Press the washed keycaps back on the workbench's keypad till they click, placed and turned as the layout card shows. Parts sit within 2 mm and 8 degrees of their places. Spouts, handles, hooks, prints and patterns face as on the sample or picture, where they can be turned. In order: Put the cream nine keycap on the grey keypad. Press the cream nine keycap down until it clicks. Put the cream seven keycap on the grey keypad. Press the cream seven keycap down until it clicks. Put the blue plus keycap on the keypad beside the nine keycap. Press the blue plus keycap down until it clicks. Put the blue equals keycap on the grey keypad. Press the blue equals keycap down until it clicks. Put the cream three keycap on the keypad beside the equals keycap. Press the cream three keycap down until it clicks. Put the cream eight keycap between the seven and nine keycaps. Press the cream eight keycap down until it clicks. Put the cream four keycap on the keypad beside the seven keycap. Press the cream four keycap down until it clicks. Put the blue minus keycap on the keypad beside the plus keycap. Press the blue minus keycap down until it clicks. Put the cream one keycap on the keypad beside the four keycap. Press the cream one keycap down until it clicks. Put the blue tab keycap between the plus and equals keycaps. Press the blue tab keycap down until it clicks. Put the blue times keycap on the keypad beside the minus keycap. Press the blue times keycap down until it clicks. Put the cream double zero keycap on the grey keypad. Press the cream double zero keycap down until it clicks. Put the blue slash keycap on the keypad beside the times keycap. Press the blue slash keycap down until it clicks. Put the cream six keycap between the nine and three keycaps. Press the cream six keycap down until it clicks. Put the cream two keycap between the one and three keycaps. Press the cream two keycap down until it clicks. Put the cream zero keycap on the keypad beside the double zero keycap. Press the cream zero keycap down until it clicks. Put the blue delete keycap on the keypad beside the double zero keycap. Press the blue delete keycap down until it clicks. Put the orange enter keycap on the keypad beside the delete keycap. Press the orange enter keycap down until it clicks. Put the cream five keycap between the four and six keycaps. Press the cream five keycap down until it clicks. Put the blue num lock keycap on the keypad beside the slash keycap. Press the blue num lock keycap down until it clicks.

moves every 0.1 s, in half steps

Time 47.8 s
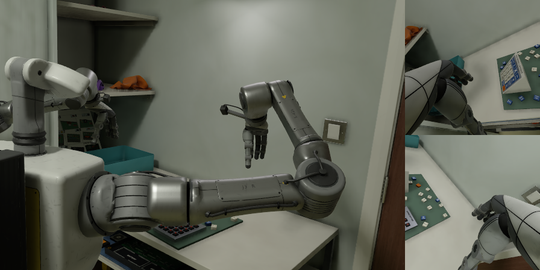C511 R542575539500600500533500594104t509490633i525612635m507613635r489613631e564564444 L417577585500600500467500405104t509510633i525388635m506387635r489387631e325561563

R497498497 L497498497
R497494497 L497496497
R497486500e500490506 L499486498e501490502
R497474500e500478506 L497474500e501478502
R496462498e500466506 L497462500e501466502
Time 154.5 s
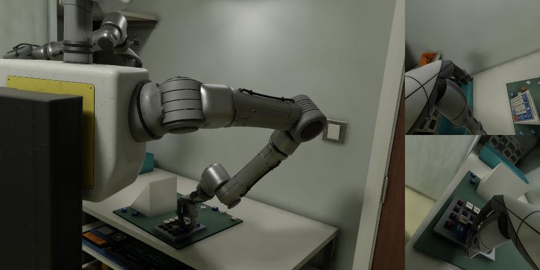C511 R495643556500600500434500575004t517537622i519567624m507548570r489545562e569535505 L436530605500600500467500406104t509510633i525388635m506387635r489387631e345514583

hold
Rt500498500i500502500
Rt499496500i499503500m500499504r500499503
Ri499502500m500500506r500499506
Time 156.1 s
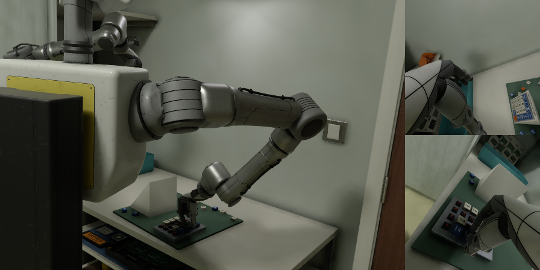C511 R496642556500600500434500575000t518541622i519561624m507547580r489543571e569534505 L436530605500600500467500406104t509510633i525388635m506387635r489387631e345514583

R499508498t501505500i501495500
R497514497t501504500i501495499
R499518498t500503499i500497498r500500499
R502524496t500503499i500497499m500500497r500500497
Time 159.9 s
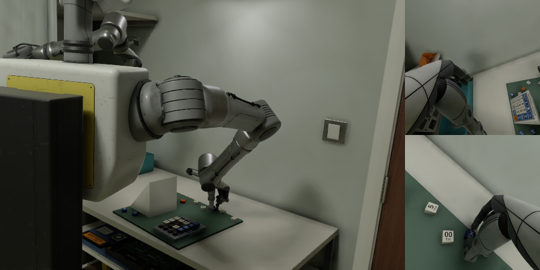C511 R523649613500600500555500583008t517534621i518568623m507547578r489543570e545543530 L436530605500600500467500406104t509510633i525388635m506387635r489387631e345514583

Rt500503501i500497501
Rt501504500i501495500
Rt500501500i500499500
Rt500503499i500497498m500500499r500500499
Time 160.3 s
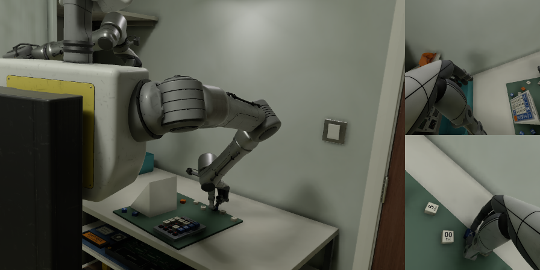C511 R523648613500600500555500583005t517536622i519566624m507547580r489543571e545543530 L436530605500600500467500406104t509510633i525388635m506387635r489387631e345514583

Rt500505498i500495497m500500496r500500497
R496490493i501495498
R493480482500502500500m500500496r500500497
R484472466502506499500m500500497r500500497e510478496
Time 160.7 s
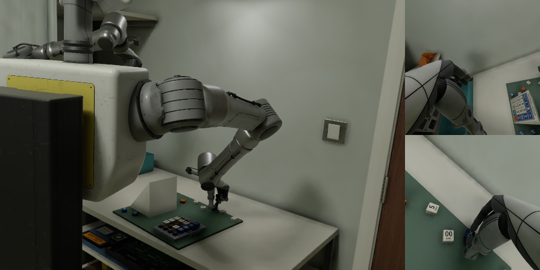C511 R522647612500600500556500583004t517536622i519566624m507547576r489543568e546541530 L436530605500600500467500406104t509510633i525388635m506387635r489387631e345514583

R475468450500510500500m500500497r500500497e511476498
R464468428500512500500m500500497r500500497e516474491
R457466413500514500500e516476491
R450470403498516501500m500500497r500501497e513486491
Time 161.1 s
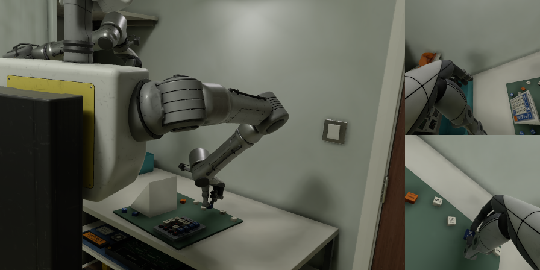C511 R515640599500600501562499579004t517536622i519566624m507547572r490543565e550536528 L436530605500600500467500406104t509510633i525388635m506387635r489387631e345514582

R448480397497516500500e509494495
R448486397497516500500e502502499
R452492401497516500500m500501499r500502499e496514501
R458498415497514500500e494516502
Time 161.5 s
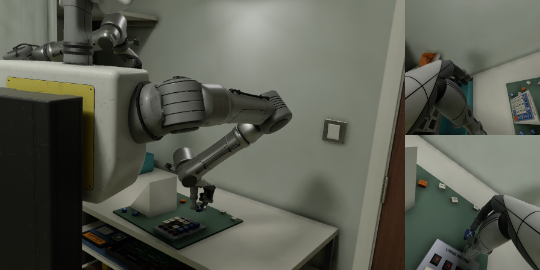C511 R506637582500600501569499572004t517536622i519566624m507547570r489544562e551536526 L436530605500600500467500405104t509510633i525388635m506387635r489387631e345514583

R464510428497510500500e487526506
R475514450497508500500e488526505
R484516469e488522505
R494512484500502500500
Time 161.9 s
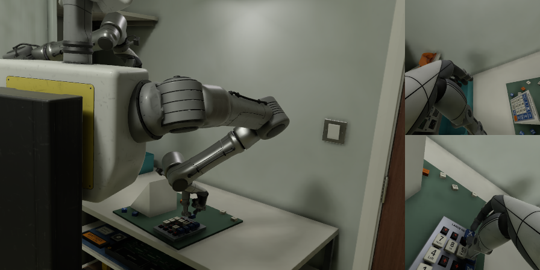C511 R499639569500600500574500567005t517536622i519566624m507548570r489546562e550540527 L436530605500600500467500406104t509510633i525388635m506387635r489387631e345514583

hold
hold
hold
R500504497500508500500
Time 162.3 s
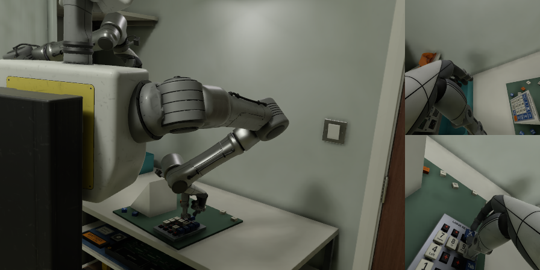C511 R499640568500600500575500566005t517536622i519566624m507548570r489546562e549541527 L436530605500600500467500406104t509510633i525388635m506387635r489387631e345514583

R503510497500514500500
R502514496
R500514497
R499510498
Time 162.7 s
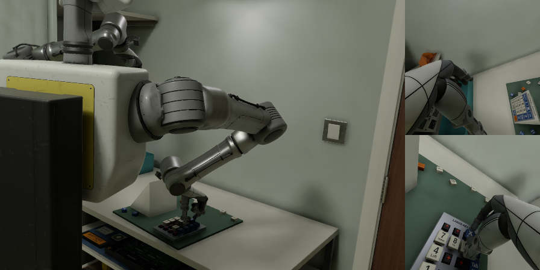C511 R499643568500600500579500562005t517536622i519566624m507548570r489546562e549544527 L436530605500600500467500406104t509510633i525388635m506387635r489387631e345514583

Rt500504499i500496499
R502500499t500501500i500499500
Rt500499500i500501500
hold
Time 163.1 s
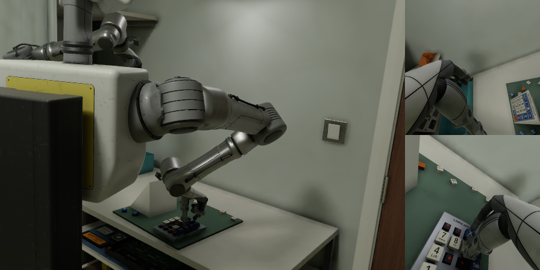C511 R499643568500600500578500562005t517536622i519566624m507548570r489546562e548544527 L436530605500600500467500406104t509510633i525388635m506387635r489387631e345514583

Rt500498500i500502500
Rt500497500i500503500m500499504r500499504
Rm500500506r500498506
Rm500499508r500498507
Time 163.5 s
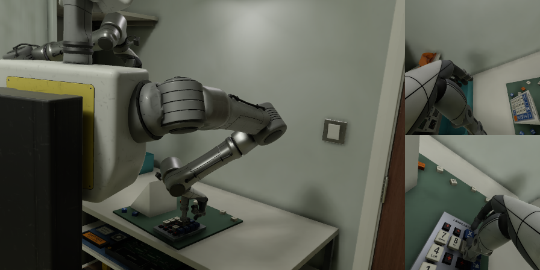C511 R499643568500600500578500562009t517533622i519569624m507547574r490544567e548544527 L436530605500600500467500406104t509510633i525388635m506387635r489387631e345514583

Rm500500506r500499505
Rm500500504r500499503
R500498497i499500500
R500494497m500500501r500500501
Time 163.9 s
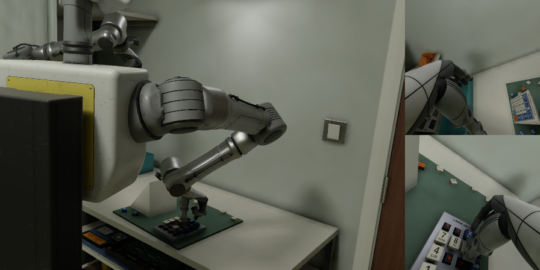C511 R499643568500600500578500562010t517533622i518569624m507547579r490543571e548544527 L436530605500600500467500406104t509510633i525388635m506387635r489387631e345514583

R500490497t500501500i500498500
R500490497t501504500i501495500
Ri501495500
Rt501504500i501495500
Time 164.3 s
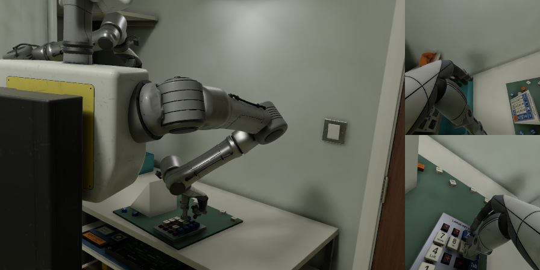C511 R500642568500600500578500562004t517536622i519565624m507547580r490544571e549544527 L436530605500600500467500406104t509510633i525388635m506387635r489387631e345514583

Rt500504500i500495500
Rt501504500i500495500
Rt501504500i500495500
Rt501504500i501494499
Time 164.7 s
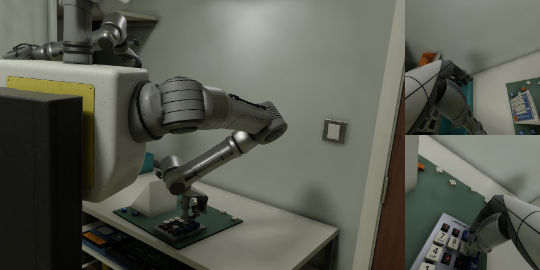C511 R500642568500600500578500562000t518541622i519559624m507547580r490544571e549544527 L436530605500600500467500406104t509510633i525388635m506387635r489387631e345514583

Rt501504500
Rt501504501
Rt500501500i500499500
Rt500504498i500495498m500500499r500500499
R500500497t500503498i500496498m500500497r500500497
R500502497m500500496
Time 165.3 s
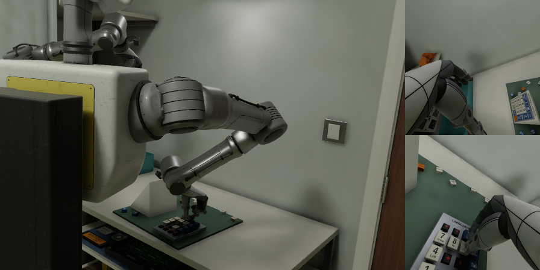C511 R499642568500600500578500562000t518543622i520556624m507547579r490544571e549544527 L436530605500600500467500406104t509510633i525388635m506387635r489387631e345514583

R500504497r500500497
R500508497m500500497r500501497
R500514497e491506505
R500518497
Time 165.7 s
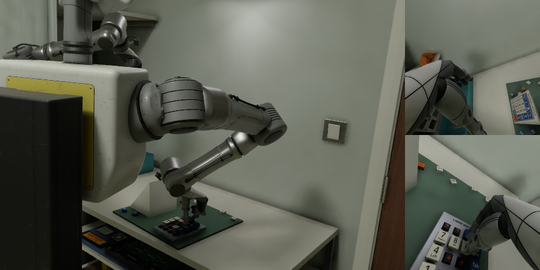C511 R500643568500600500578500562000t518543622i520555623m507547575r490544566e548544527 L436530605500600500467500406104t509510633i525388635m506387635r489387631e345514583

R500524497t500504499i500496499
R500528497t501505499i501495499m500500498r500500498e496528495
R500530497m500500497e499532493
Rt500505500r500501497e499528493
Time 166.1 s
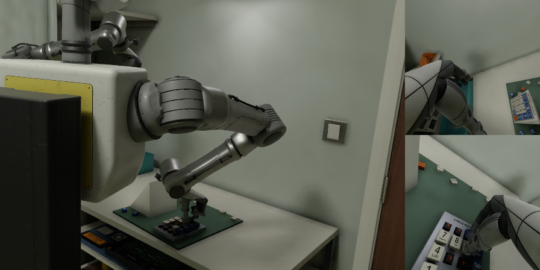C511 R499644569500600501579499562000t519543620i520554621m507547573r490545564e548546527 L436530604500600500467500406104t509510633i525388635m506387635r489387631e345514583

Rm500501498
hold
hold
R500506494t500505500i500497501m500500499
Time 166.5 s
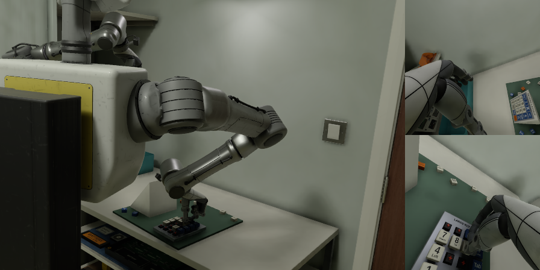C511 R499644569500600501579499562000t519543620i520554621m507548571r490546562e549547526 L436530604500600500467500406104t509510633i525388635m506387635r489387631e345514583

R502486496t499501501i499502502m500499501r500499502
R503478503499498498500t498493501i498511502m499501504r500499505
R505474512499494498500t498488501i498516501m499500506r500499506
R505478527500484500500t498488500i498514500m500500504r500499506e502468506
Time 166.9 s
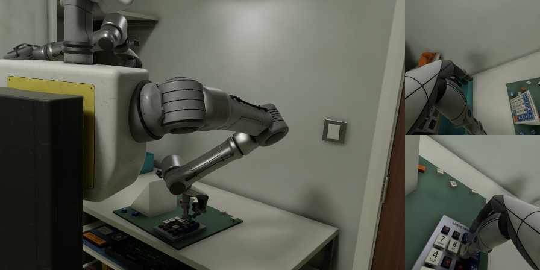C511 R500642570500600500578500563000t518540622i519561623m507548573r490545566e550544526 L436531605500600500467499405104t509510633i525388635m506387635r489387631e345514583

R511484546500474500500m500500503r500499505
R517490572500464500500m500500502
R523496588500458500500t500499500m500500502e504472502
R524502598501454502500m500500502e498480504
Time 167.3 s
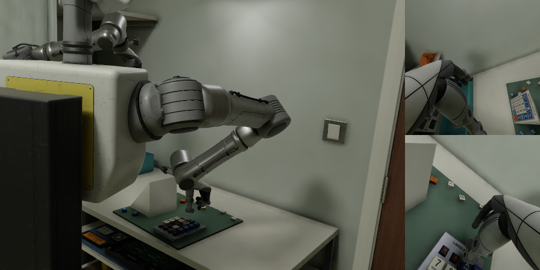C511 R502639581500600499564500577014t516530622i518572623m507548577r490543572e551538527 L436530605500600500467500405104t509510633i525388635m506387635r489387631e345514583

R524508601501450502500m500500502e494486508
R524512598501450502500
R522518592503452500500
R520518578503460500500m500499501
